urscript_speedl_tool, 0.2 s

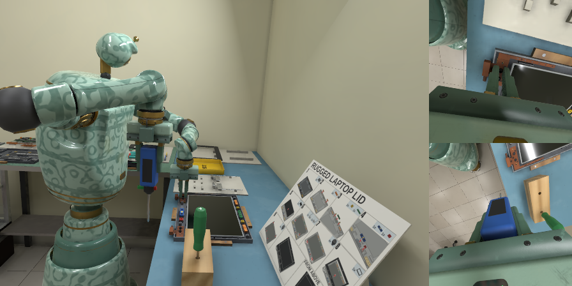R -158 241 747, 0 100 0, 100 0 -5, 42. L -94 463 1106, 0 100 1, 100 0 7, 8. Base. Camera 488, 2 21 98, 100 -7 0

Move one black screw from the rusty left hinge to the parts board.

speedl(in_tool([0.000, 0.000, 0.000, 0.00, 0.00, 0.00]), a=5) # right
rq_move(181) # right
speedl(in_tool([0.000, -0.001, -0.016, 0.00, 0.00, 0.00]), a=5) # left
rq_move(238) # left
set_base([0.000, 0.000, 0.00])
